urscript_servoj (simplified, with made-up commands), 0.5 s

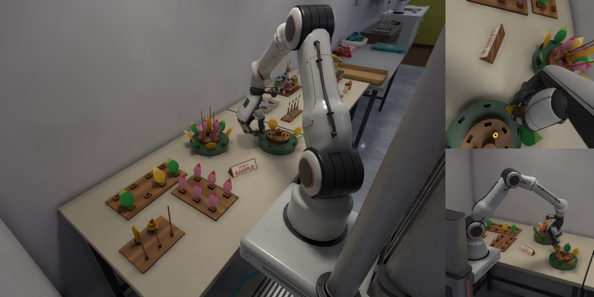R joints 41 34 93 -6 61 -119, 491 -380 84, -24 -41 -88, 52 71 -48, 0, tips 21 55 176, 34 76 177, 8 74 177, -15 61 79, -31 60 72. Torso joints 551. Base. Camera -41 508 698, 53 -62 -57, -76 -65 -1
servoj([0.7108, 0.5928, 1.6204, -0.0979, 1.0672, -2.0814])
rq_move(255)
set_thumb([0.021, 0.055, 0.176])
set_index([0.034, 0.076, 0.177])
set_middle([0.008, 0.074, 0.177])
set_ring([-0.015, 0.061, 0.079])
set_little([-0.031, 0.060, 0.072])
set_torso([0.551])
set_base([0.000, 0.000, 0.0000])

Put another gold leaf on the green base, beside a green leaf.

servoj([0.7097, 0.5993, 1.6251, -0.0907, 1.0527, -2.0794])
set_thumb([0.020, 0.060, 0.174])
set_index([0.033, 0.074, 0.176])
set_middle([0.008, 0.070, 0.175])
set_little([-0.030, 0.059, 0.073])
